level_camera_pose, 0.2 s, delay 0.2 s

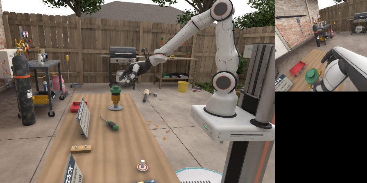R -81 257 1150, -61 73 -32, -45 1 89, 58, tips 21 12 177, 21 121 178, 9 62 105, -14 57 93, -30 55 84. Camera 460, 1 28 96, 100 -4 0
R480564538439573468455501589058t500500500i500500500m500500500r500500500l500500500

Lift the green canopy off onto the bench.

R478565538439572466452500588059t499500500m500500499l500501500
